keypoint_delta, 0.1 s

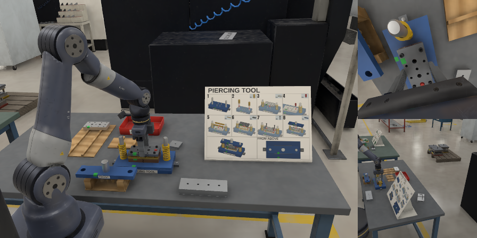R -162 576 941, 0 100 1, 12 -1 99, 60. Base. Camera 650, -2 43 90, 100 4 0

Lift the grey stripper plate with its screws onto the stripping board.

R500493499502501511500500492 B500500500
